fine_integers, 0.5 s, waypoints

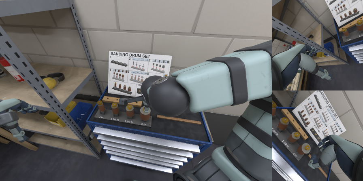R 370 -181 203, 0 0 -100, 88 -47 0, 22, tips 13 15 90, 14 63 92, 5 36 62, -8 34 55. L 399 199 272, 1 -1 -100, -100 0 -1, 81, tips 13 10 103, 18 -89 104, 3 -89 105, -11 -90 102. Base. Camera 129 -32 548, 67 -29 -68, -39 -92 0
36960,-18141,20306,26927,16153,-69,2195,1318,1533,9024,1353,6340,9158,519,3638,6219,-839,3372,5525,39868,19863,27198,-22177,22229,-194,8060,1260,1030,10331,1775,-8899,10427,337,-8948,10526,-1056,-9013,10209,0,0,0

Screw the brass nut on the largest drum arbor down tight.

done
